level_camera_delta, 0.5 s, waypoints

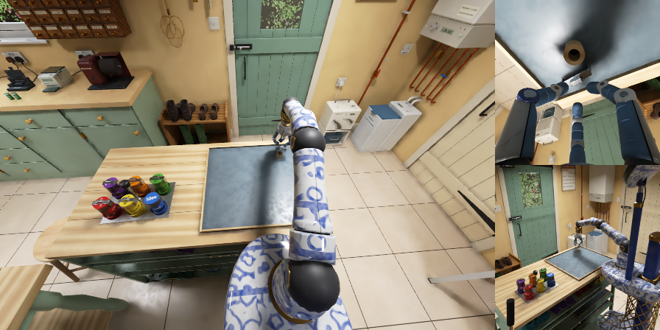R 195 664 729, 2 99 16, -63 -11 77, 34, tips 0 -25 147, 22 12 146, -22 13 146. Base. Head -4 50. Camera 743, 0 77 64, 100 0 0

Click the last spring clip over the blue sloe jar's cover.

R499532498496499500501t500500500i500500500m500500500
